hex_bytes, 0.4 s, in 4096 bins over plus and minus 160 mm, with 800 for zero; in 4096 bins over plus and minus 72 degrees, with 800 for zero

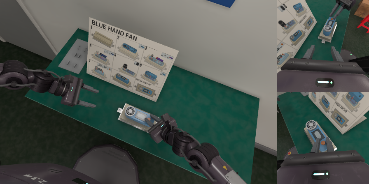R 95 684 152, -44 69 57, 79 0 61, 21. L -154 638 229, 76 64 -6, -8 0 -100, 57. Base. Camera 776, 6 92 38, 100 -6 0

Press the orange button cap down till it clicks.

7F080080D800800800F0A8008008008008008007C0800800800
